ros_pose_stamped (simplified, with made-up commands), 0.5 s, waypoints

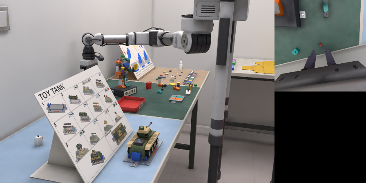R 818 -105 87, 0 1 -100, 1 100 1, 30. Base. Camera 5 1373 520, 33 -90 -28, -94 -34 1
pose: {position: {x: 0.8179, y: -0.1053, z: 0.0868}, orientation: {x: -0.005, y: -1.000, z: -0.004, w: 0.001}}
gripper: {position: 0.0303}
base: {forward: 0.0000, left: 0.0000, turn_left: 0.000}

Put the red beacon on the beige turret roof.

pose: {position: {x: 0.8203, y: -0.1030, z: 0.0147}, orientation: {x: -0.007, y: -1.000, z: -0.002, w: 0.000}}
